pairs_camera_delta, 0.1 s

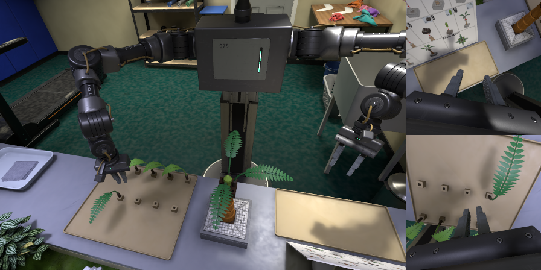R -315 174 859, 7 72 69, -98 16 -7, 14. L 442 102 703, -26 87 41, -65 -48 59, 43. Base. Camera 845, -7 -74 -66

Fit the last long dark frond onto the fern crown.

R: position x=-44 y=+14 z=+24 rotation rx=+1.2 ry=+12.7 rz=+12.0 | L: position x=+0 y=+0 z=+0 | base forward=+0 left=+0 turn_left=+0.0
